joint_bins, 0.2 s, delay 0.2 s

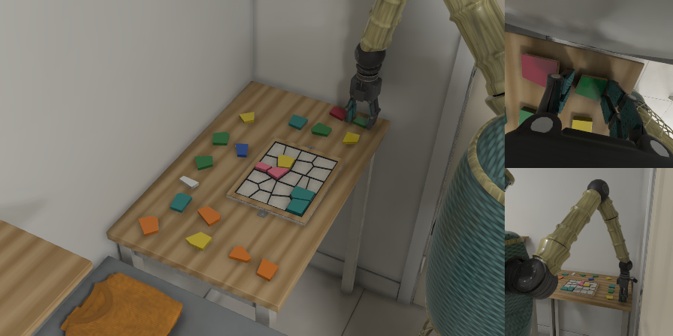R joints 139 11 -25 116 22 -23 43, 592 -492 22, 0 0 -100, -100 -1 0, 57. Torso joints 635. Base. Camera 28 978 1173, 41 -63 -66, -84 -55 -1

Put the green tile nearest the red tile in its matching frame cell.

128 128 128 128 128 128 128 98 128 128 128 128
